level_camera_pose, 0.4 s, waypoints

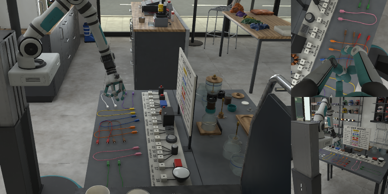R -141 820 1660, 28 84 -46, -78 48 40, 38, tips 0 28 99, 19 -6 146, 16 21 108, -16 21 108, -19 -6 147. Base. Camera 1022, 1 44 90, 100 -2 0
R465705665528584454422548540038t500500500i500500500m500500500r500500500l500500500 B500500500

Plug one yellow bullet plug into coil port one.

R468723686550584479415552508038
